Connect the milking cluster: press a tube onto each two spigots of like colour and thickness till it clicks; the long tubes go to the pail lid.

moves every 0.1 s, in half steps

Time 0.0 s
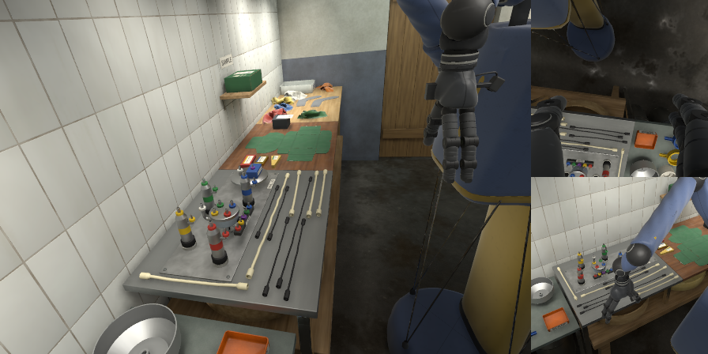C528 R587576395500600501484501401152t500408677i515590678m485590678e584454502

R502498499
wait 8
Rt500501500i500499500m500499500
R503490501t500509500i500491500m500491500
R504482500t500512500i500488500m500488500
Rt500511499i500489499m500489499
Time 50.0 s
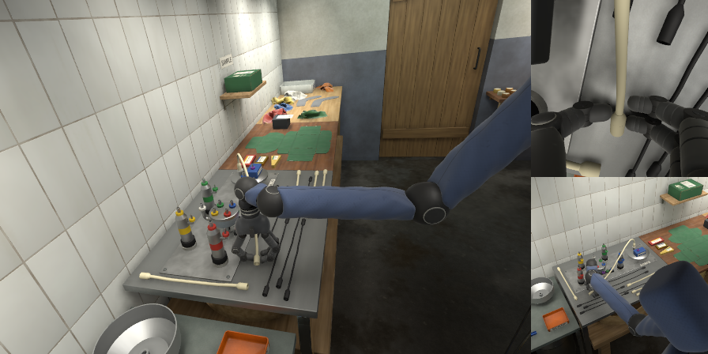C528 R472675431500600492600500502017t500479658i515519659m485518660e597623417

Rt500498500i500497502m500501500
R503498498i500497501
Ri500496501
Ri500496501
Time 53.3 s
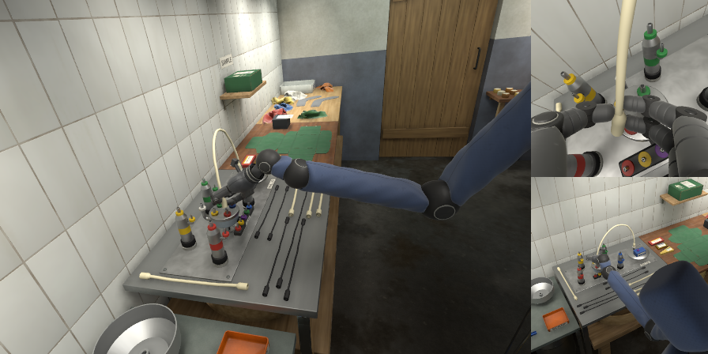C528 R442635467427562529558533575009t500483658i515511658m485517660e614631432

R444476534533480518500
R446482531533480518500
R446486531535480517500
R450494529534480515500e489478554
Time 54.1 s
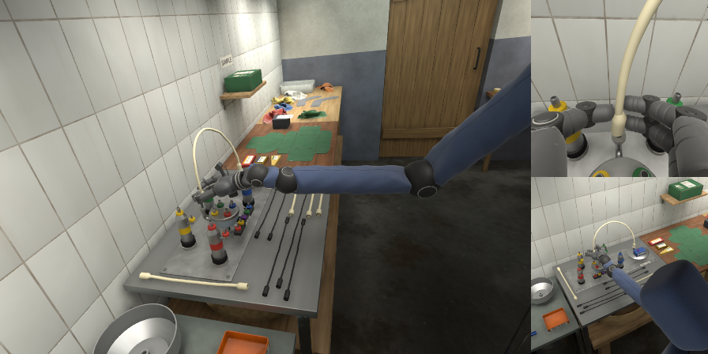C528 R421633478410532529531502595009t500483658i515511658m485517660e610623451

R486510508520490507500e490486522
R490508506516492504500t500511494i500493497m500489495e491488517
Rt500508497i500496499m500491497
R502500499503498501500t500505498i500497500m500493498
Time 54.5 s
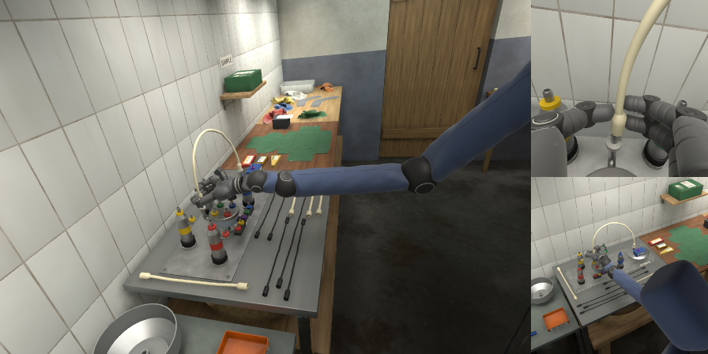C528 R418635479408527528527494596009t500482658i515511659m485517661e610622454

Rt500506497i500497499m500493497
Rm500492496
hold
hold
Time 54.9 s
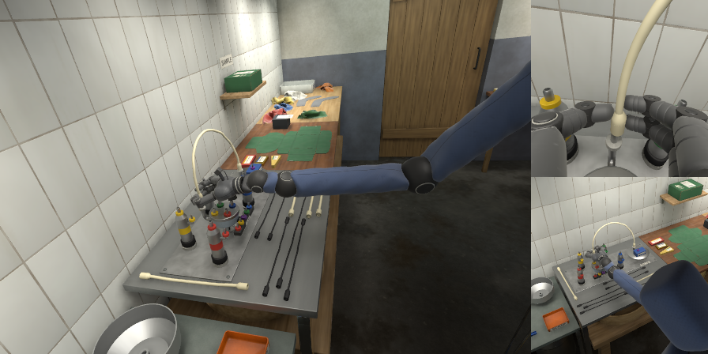C528 R418635479408527527527494596011t500481659i515512659m485517661e610622455

R500496500
hold
hold
hold
R503498498501500502500t500510495i500494497m500490495
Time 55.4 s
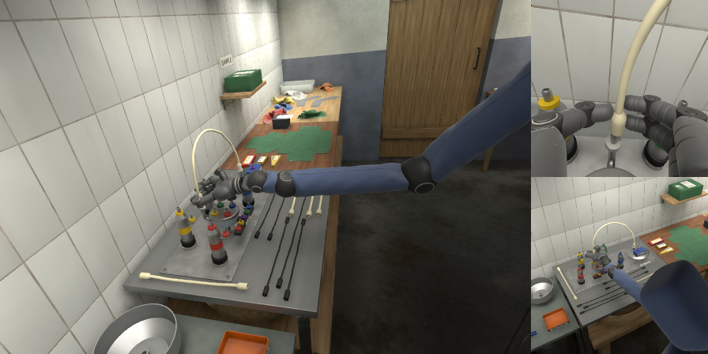C528 R418635480408527527527494596011t500481659i515512659m485517661e610622455

R502502496500500504500
R501506495500500504500
R502506496
R502506496
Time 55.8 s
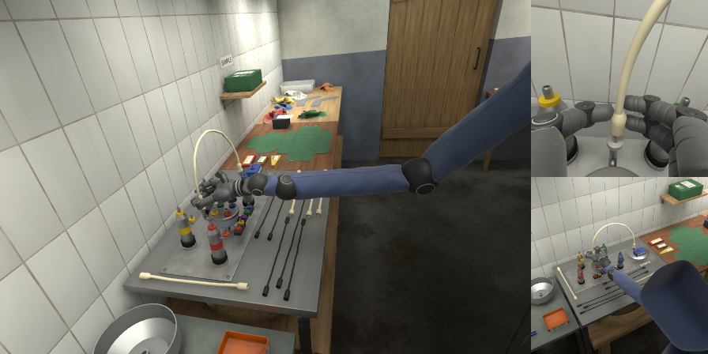C528 R418637479407525527527494596011t500481659i515512659m485517661e610622454

R502506499
R502506499
R503506498
R503508498t500511494i500493497m500489495
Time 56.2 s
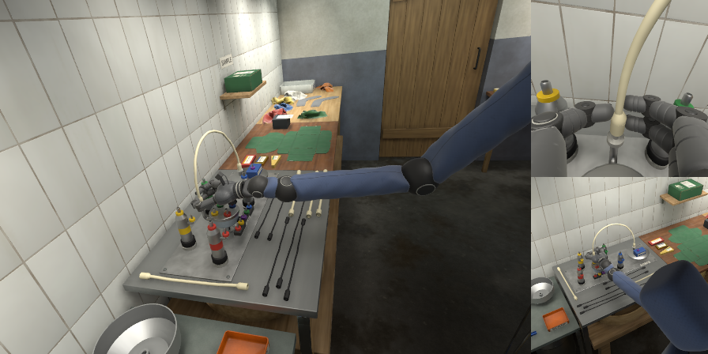C528 R418639479407525527527494596011t500481659i515512659m485517661e610622453

R502508499t500513493i500492496m500488494
R502512499t500515492i500491496m500486494
R503516498t500516491i500489495m500485493
R503518498t500518490i500488494m500483492
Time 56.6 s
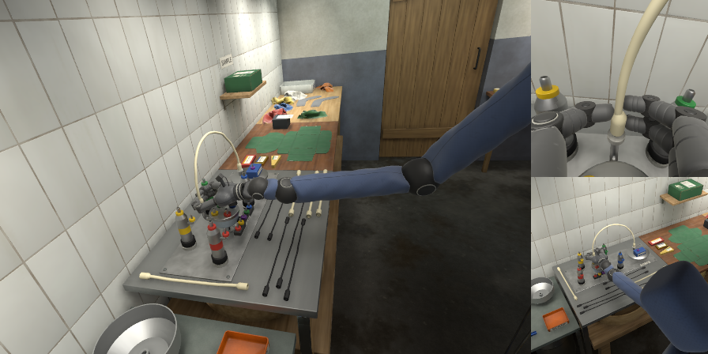C528 R418641479407524527527495596010t500482659i515511658m485517661e609623452

R504514500t500519488i500488493m500482490
R504518500
R504522500m500482491
R504524500t500519489
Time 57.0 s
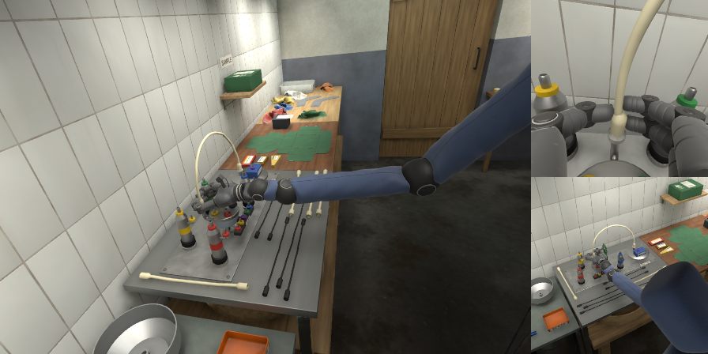C528 R418641479407524527527495596009t500482658i515510657m485517660e609622452

R504528500
R504530500
R504526500
R506530499
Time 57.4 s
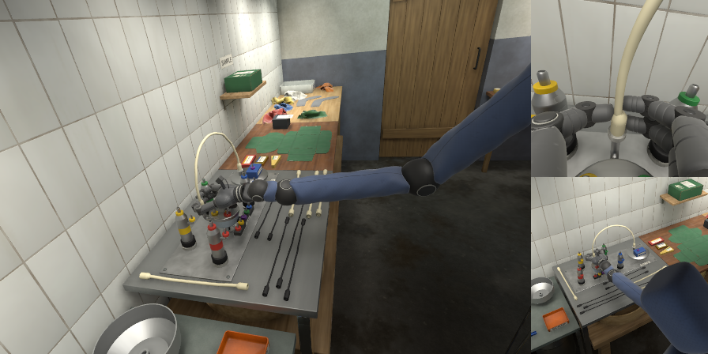C528 R417643479407524527527495596009t500482658i515510657m485517660e609622451

R506534499
R506538499
R506540499
R500500500500500500500
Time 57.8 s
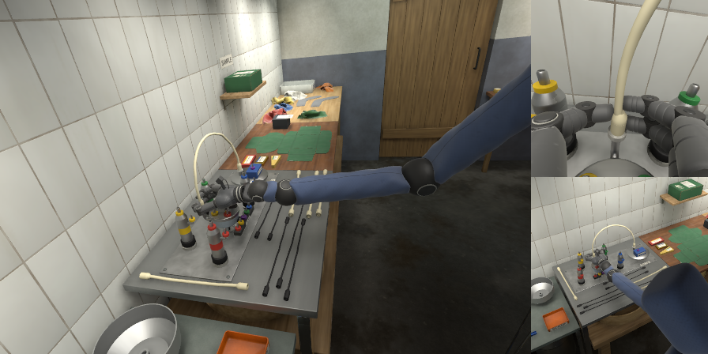C528 R417643479407524527527495596008t500482658i515510657m485517660e608622451

hold
hold
hold
hold
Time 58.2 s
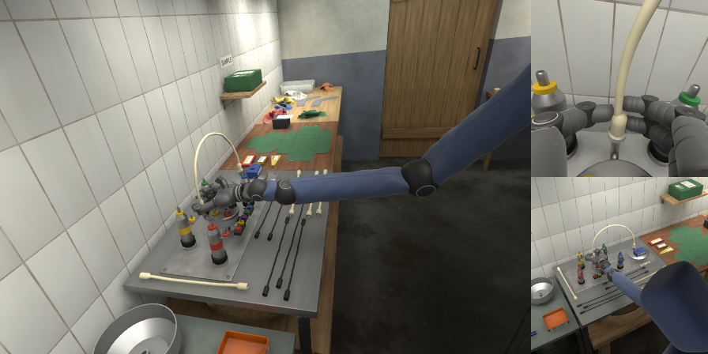C528 R417643479407525527527495596008t500482658i515509657m485517660e609623451

hold
R502496499
R502490499
R502490499
hold
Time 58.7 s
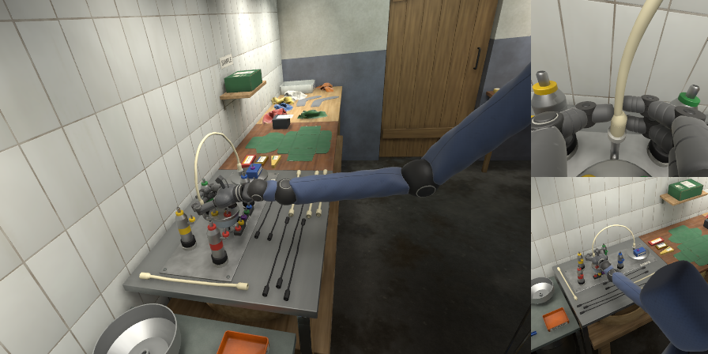C528 R417643479407525527527495596008t500482658i515510657m485517660e609623451

R502490499
hold
Ri500489495
Rt500512493i500495498m500488494
R502490499t500500498i500507501m500500498
Rt500492502i500514503m500508500
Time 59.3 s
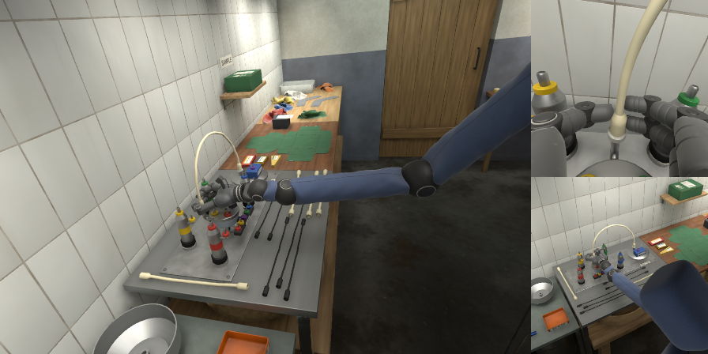C528 R417642479407525527527495596011t500481658i515512658m485517660e609623451

Rt500491502i500514502m500509500
Rt500492501m500508501
Rt500497499i500504500m500503500
Ri500501500
Rm500499500
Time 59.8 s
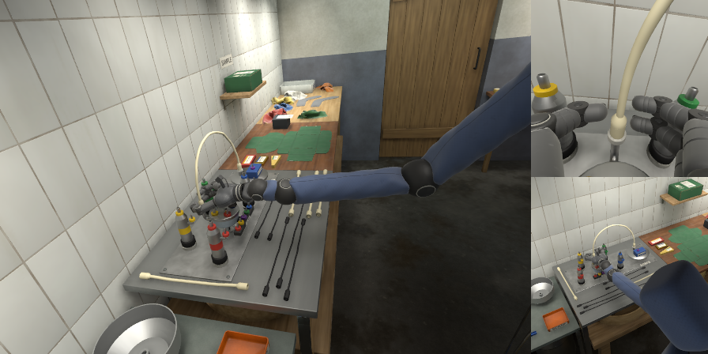C528 R417642479407525527527495596030t500473658i515526660m485526660e609623451

R503496498
hold
R507492496
R511490496
R516488496
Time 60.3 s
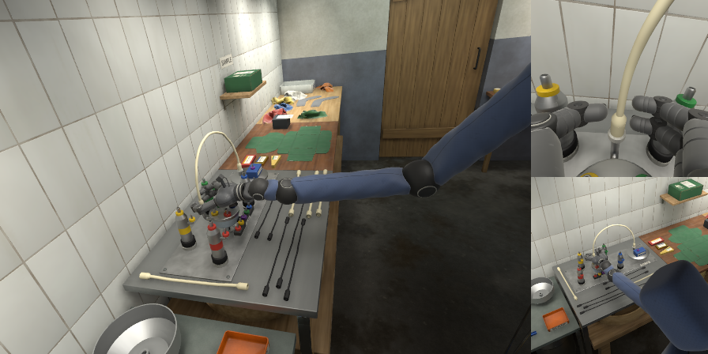C528 R419641479407525527527495596030t500473658i515526660m485525660e610623451

R519484494
R525478491
R531478489e519506510
R534480490494504497500e518508504
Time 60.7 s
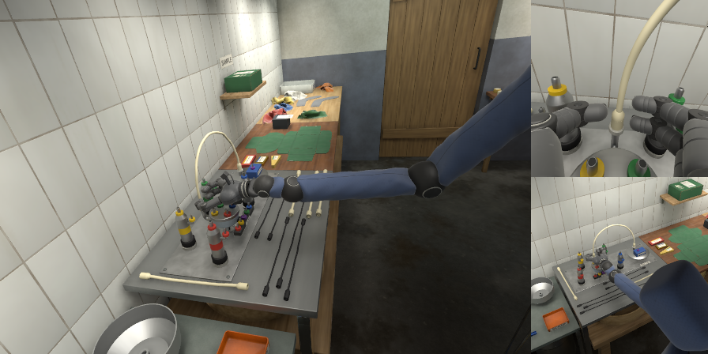C528 R424638478407525528527495596030t500473658i515526660m485525660e615625453

R534478495485508495500
R544480496479512491500
R557484502473514490500
R567488508470518487500e525520479
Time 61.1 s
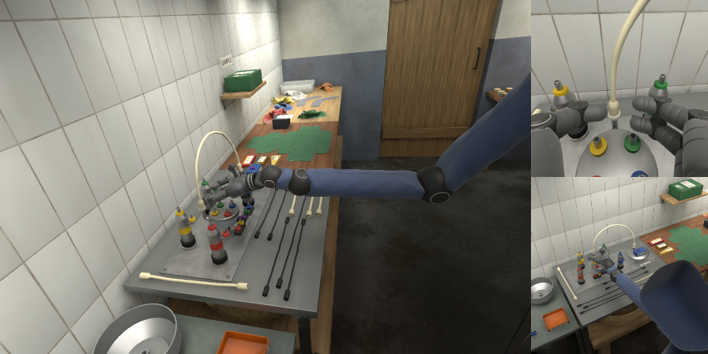C528 R434635478412536530536509593030t500473658i515526660m485525660e620629450

R574494513469520486500e524520477
R576502517469522486500e521518472
R575508519469522486500e515518466
R575514519469524486500t500501500i500499500e511516466
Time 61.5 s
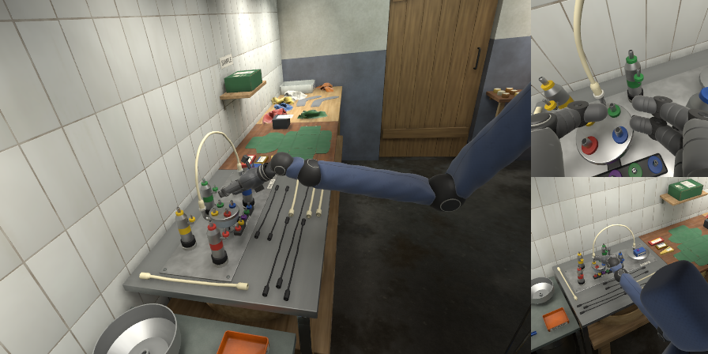C528 R450637482421552533551525582030t500473658i515526660m485525660e626634444

R574516517468524484500e506512467
R573520518470526483500
R573522518470526483500
R572526517470528483500
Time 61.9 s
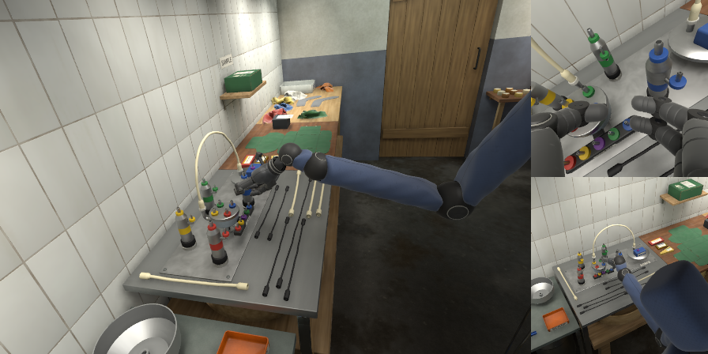C528 R465642486434568532568535565029t500474658i515525660m485525660e629637437

R570528513470528483500
R568530514471528482500
R566530515471528482500
R565530514471530482500
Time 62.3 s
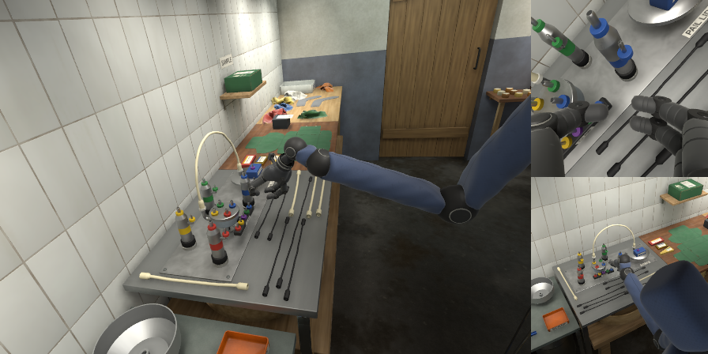C528 R480649490449582528583537542029t500474658i515525660m485525660e629638433

R567530513470530480500
R565530514470528480500
R563530514469528478500
R562530513471528477500
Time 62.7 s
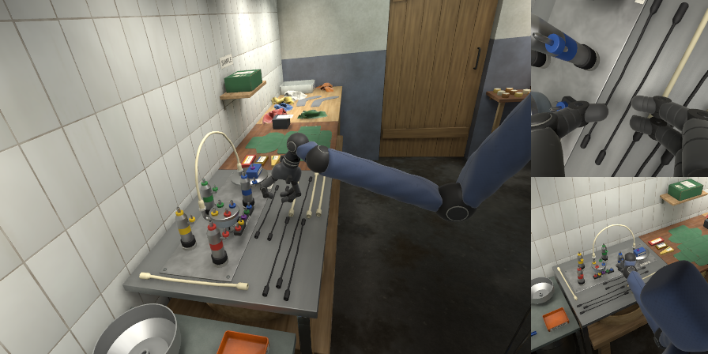C528 R493656493466592518594531516029t500474658i515525660m485525660e629638435

R561530514471528477500
R554530513471526477500
R544528509472524479500e474486515
R533524506476522482500e473486513
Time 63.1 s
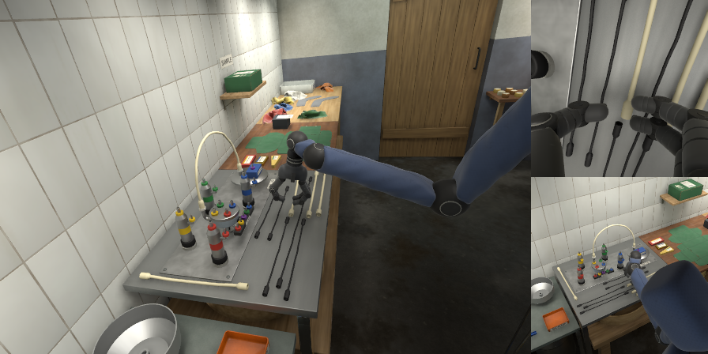C528 R504663495482598503598518493029t500474658i515525660m485525660e626636439

R524520505481518483500e470484512
R514514504485516486500
R508510502487512489500
R503504501492506493500
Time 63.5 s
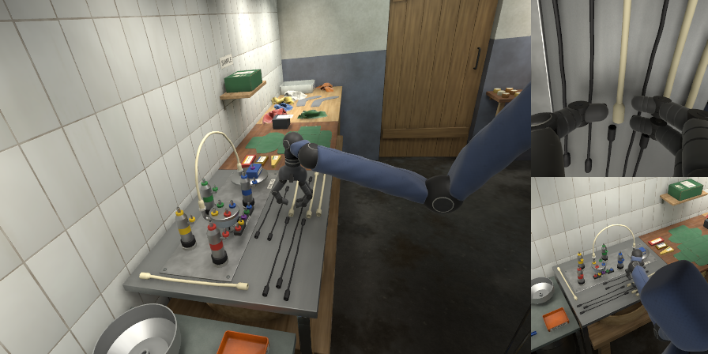C528 R507667496492599494598507482029t500474658i515525660m485525660e622633441

hold
hold
hold
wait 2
R502498499
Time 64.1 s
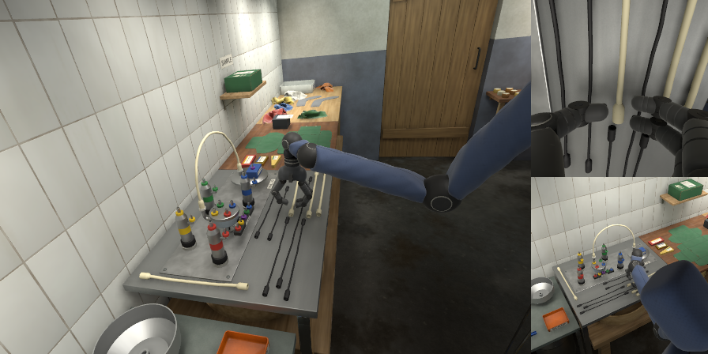C528 R507667496492599493598506481029t500474658i515525660m485525660e621633441

hold
hold
hold
R501504495499500498500
R500516488495500491500
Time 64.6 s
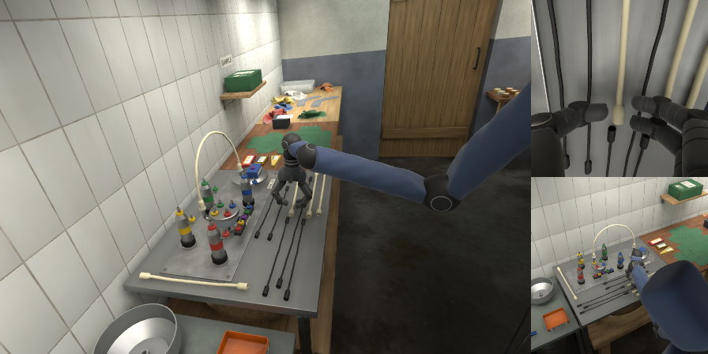C528 R507669495494599492598505481029t500474658i515525660m485525660e621633441

R498526488494498490500
R498528492
R501526493499500498500
R504520495
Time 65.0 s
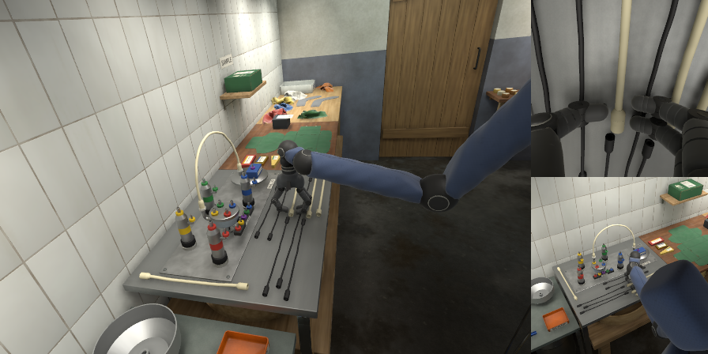C528 R506675494498599490598500482029t500474658i515525659m485525660e619632441

R502512496
R502510496
R501506497t500504500i500497501m500495500
R501502497i500497502
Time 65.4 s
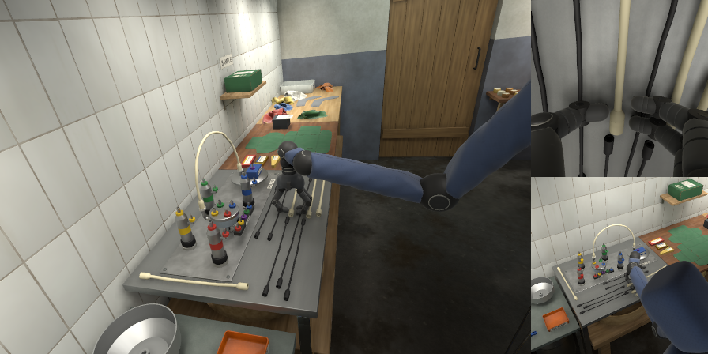C528 R506675494499599490598499482027t500475658i515524658m485524660e619631441

R501500497
Rt500503500i500502501m500495500
R502500499t500503500m500495500
Rt500503500m500495500
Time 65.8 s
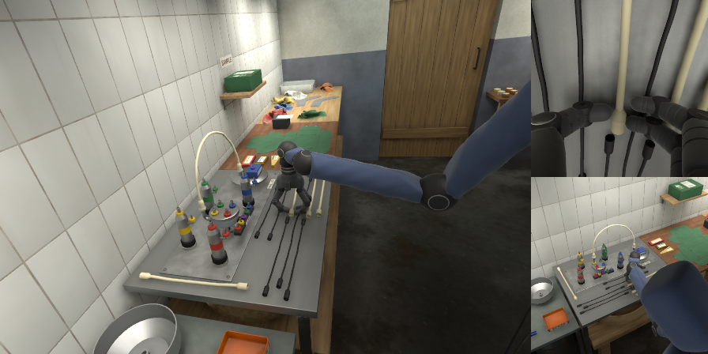C528 R506675494499600490598499482020t500479658i515523659m485519660e619631441

R503498498t500499500i500501501m500499500
Rt500501499i500498501m500498499
Rt500503498i500497500m500497498
Rt500504498i500496500m500496498
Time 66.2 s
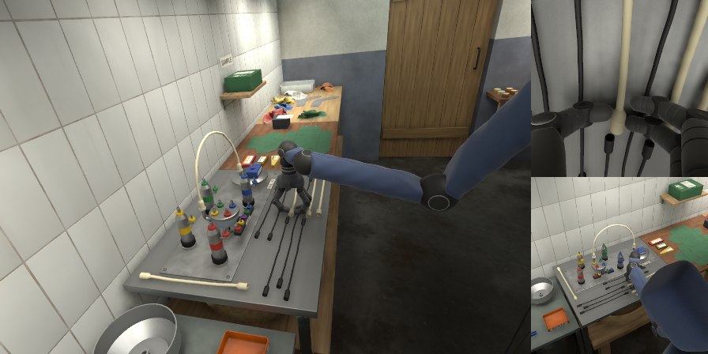C528 R506675494499599490598500482019t500479658i515523659m485518660e619632441

hold
R501498497t500503499
Rm500496499
Rt500503499i500498500
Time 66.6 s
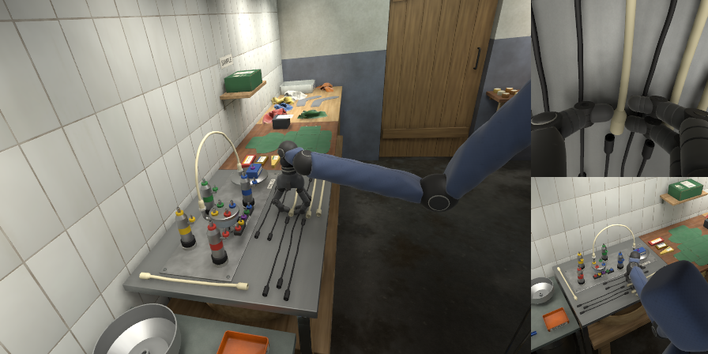C528 R506675494498599490598500482016t500481658i515520659m485518660e619632441

R502500499
Rt500503499
Ri500498500m500495498
Rt500503499
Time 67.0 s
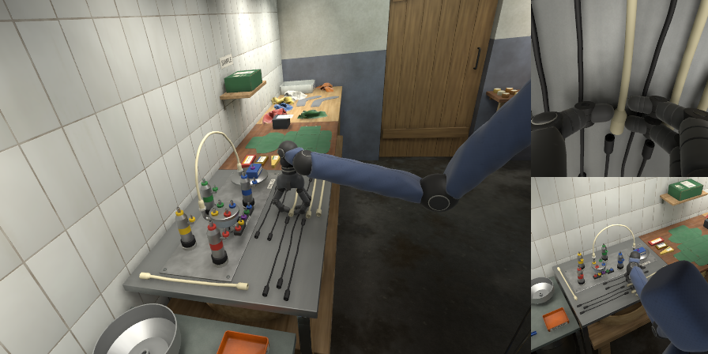C528 R506675494498599490598500482015t500481658i515520659m485518660e619632441

hold
hold
Rt500503498
R502496499t500504498i500498500m500494498
R502490499504494507500t500508496i500494498m500491496
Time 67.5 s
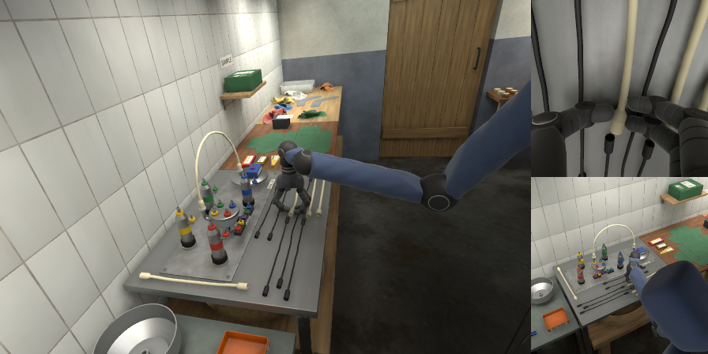C528 R506675494499599490598500482014t500482657i515519658m485518660e619631441

R500486500510488513500t500511495i500492497m500488495
R499474505515480519500t500511494m500488494
R495460512521476520500i500493497m500487494
R489448518526472517500t500510495
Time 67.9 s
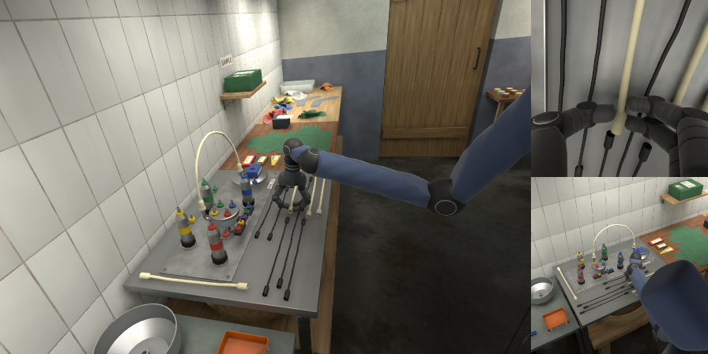C528 R505670495488599499599512495011t500484656i515517658m485517660e624635438

R481442523529470515500t500510495i500493497
R476438527531470510500
R476438527532470507500t500511495
R474432531532474512500
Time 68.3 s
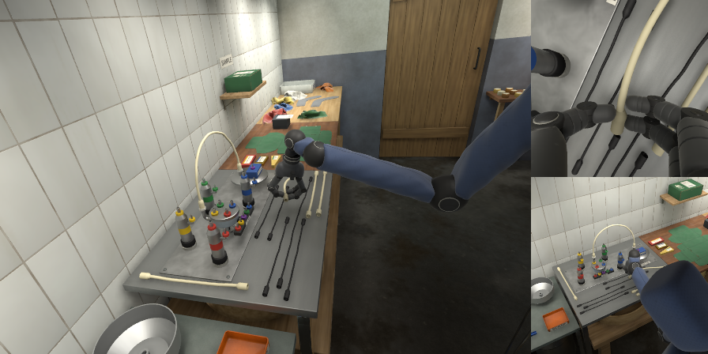C528 R500658501478596517596518521010t500484657i515517658m485517661e628635445

R472432532529478518500
R471432530526486526500
R471434526523492533500
R473442522521496537500
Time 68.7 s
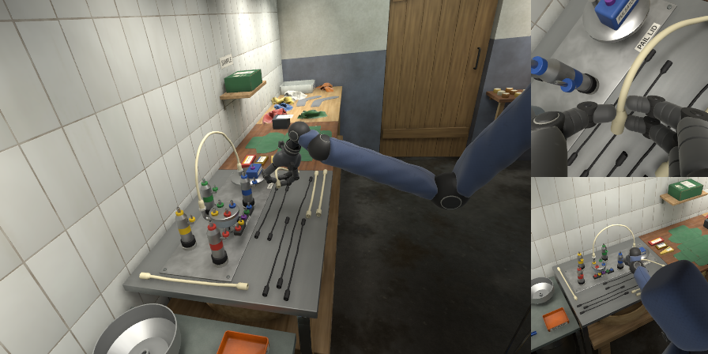C528 R492645509460586531589529536010t500484657i515517659m485517661e631636446

R472448520519498537500e511520446
R471454519521500537500e514518453
R472456516524502537500
R472460511525500536500
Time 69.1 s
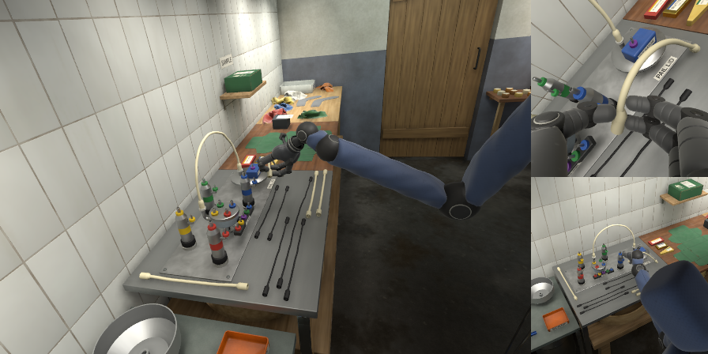C528 R485634513439568541579545542010t500484657i515517659m485517661e634639437

R471464510526500534500
R467466507527500531500
R465468504530498529500
R463472503534496527500e518502515
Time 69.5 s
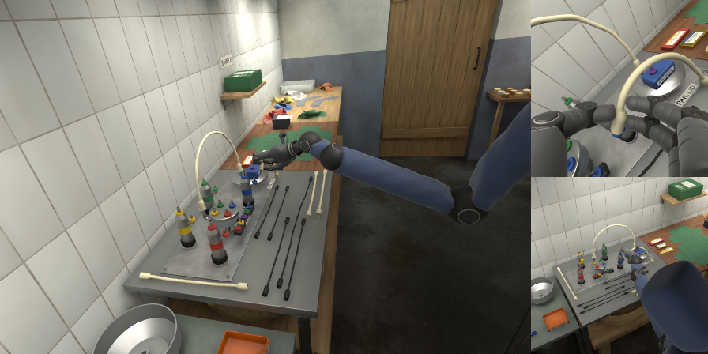C528 R477627515426544551567552552010t500484657i515517659m485517661e638641434

R462474501534496524500e513500523
R456474500537494520500e503494526
R451478495538492518500e494490529
R446478494539490512500e485486538
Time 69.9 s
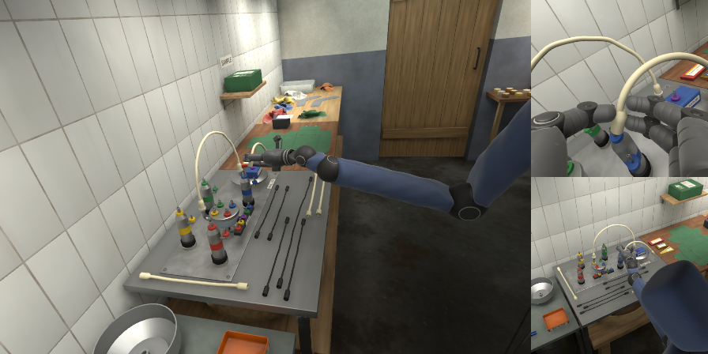C528 R468622516420522556559547566010t500484657i515517659m485517661e640640439

R440480492539490508500e476482543
R432482490540488505500e464474546
R425484485539488501500e454468545
R417488480536488495500e440464541
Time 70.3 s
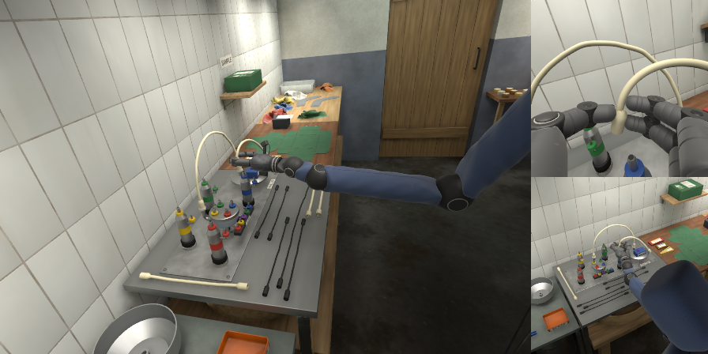C528 R452618514415501552550526582010t500484657i515517659m485517661e633636448

R408492476530490492500e429460533
R408498476522492490500e421456519
R413500476516494491500e418456505
R424504479510498494500e423460493
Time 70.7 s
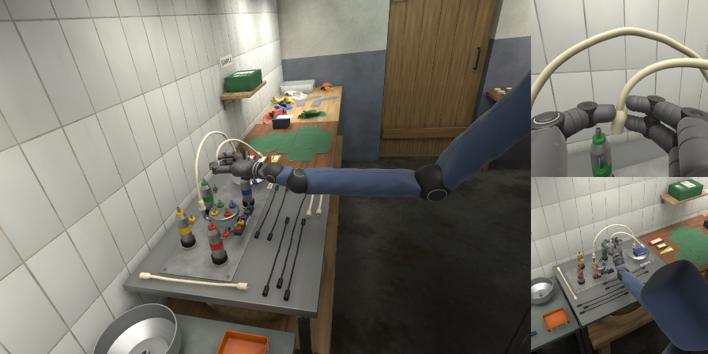C528 R433618509412496547546508588010t500484657i515517659m485517661e618628451

R436508481506500494500
R454512487502502496500
R467512491
R485508495500502500500
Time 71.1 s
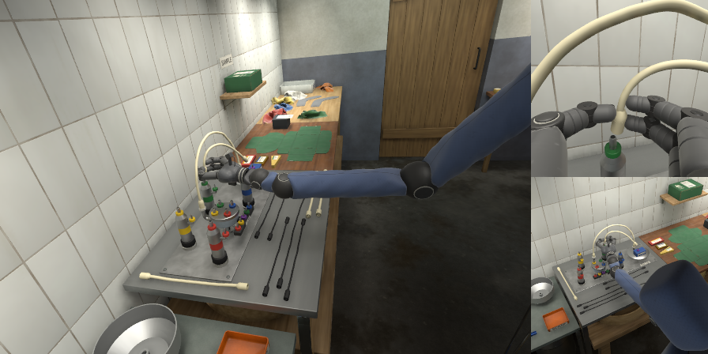C528 R421621506412496547547505588010t500484657i515517659m485517661e606622448

R496498498
hold
hold
hold
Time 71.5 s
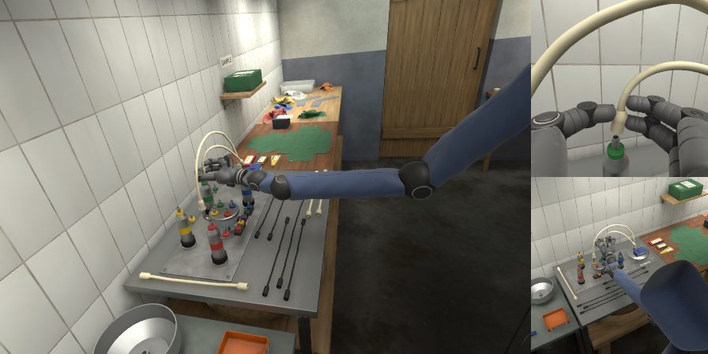C528 R420621506412496548548505588011t500484657i515517659m485517661e605622447

hold
R503494498
hold
hold
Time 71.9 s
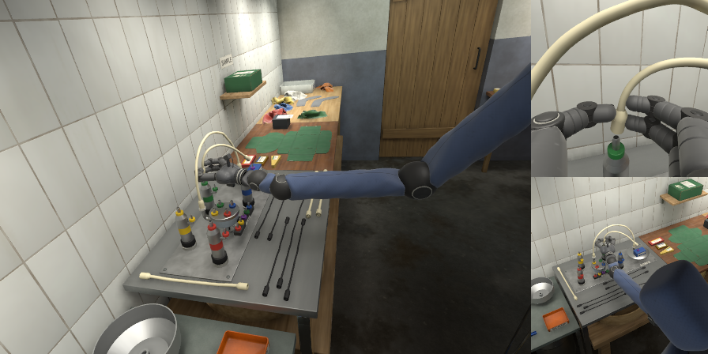C528 R420621506412496548548505588011t500484657i515517659m485518661e605622447

hold
hold
hold
hold
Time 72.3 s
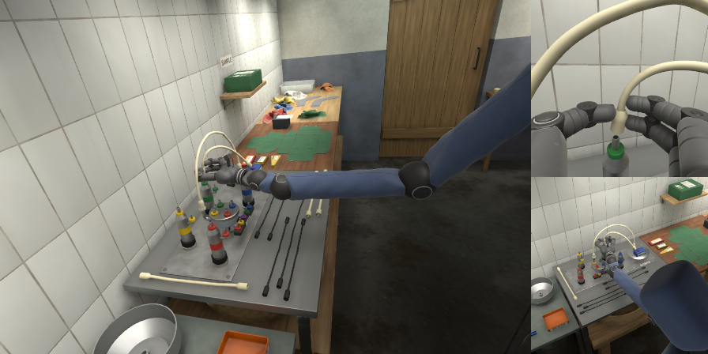C528 R420621506412496548548505588011t500484657i515517659m485518661e605622447

hold
hold
hold
hold
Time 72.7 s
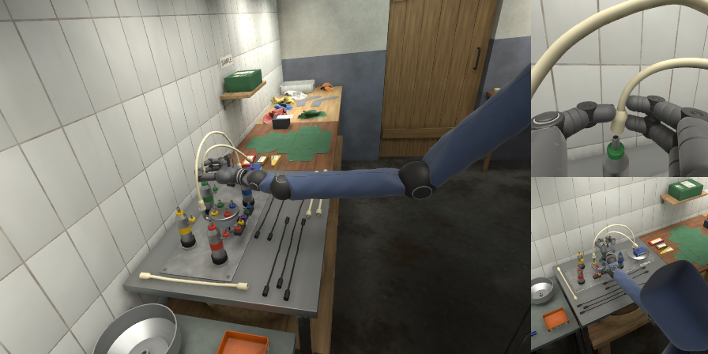C528 R420621506412496548548505588011t500484657i515517659m485518661e605622447

Rt500512493i500491495m500485492
R501496497503500494500t500516491i500488494m500482490
R500498496506500487500t500516490i500487494m500481490
R500498496508500482500
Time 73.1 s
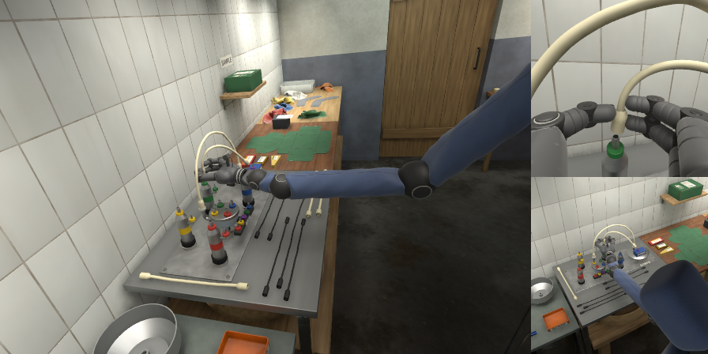C528 R420622506412499548548501588010t500484657i515516658m485518661e605622448

R499498494508500482500t500517490
R499496494508500482500
R499498494508500482500
R498500497505500485500
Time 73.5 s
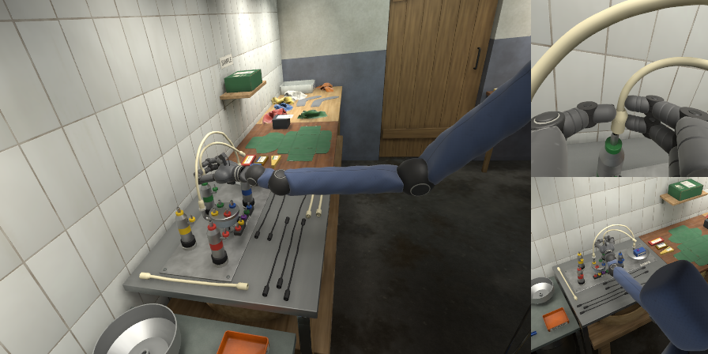C528 R419623505413508548547489587010t500484657i515516659m485518661e605620450

R501500497502500492500
R501502497
R502504496
R503504498
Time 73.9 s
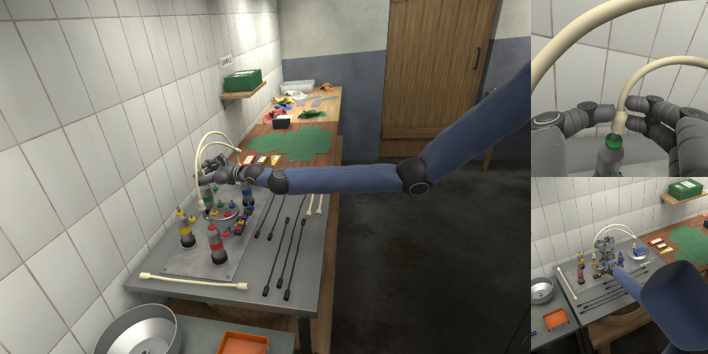C528 R419624505413511548547486587010t500484657i515516659m485518661e604620450

R503504498
R502504499502500499500e492490507
R502506499
R504508500
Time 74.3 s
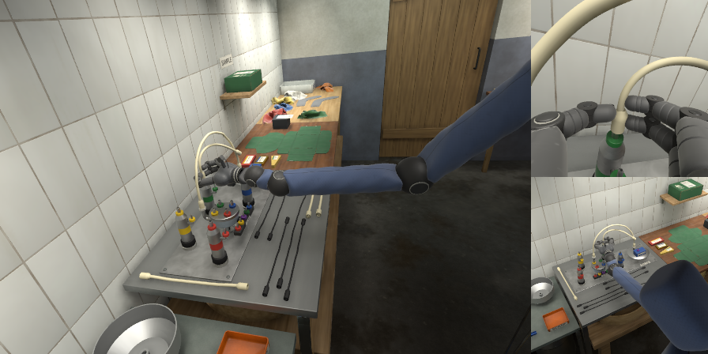C528 R419626505413511548547486587010t500484657i515516659m485518661e604619451

R503510498
R504512500
R504514500
R504516500
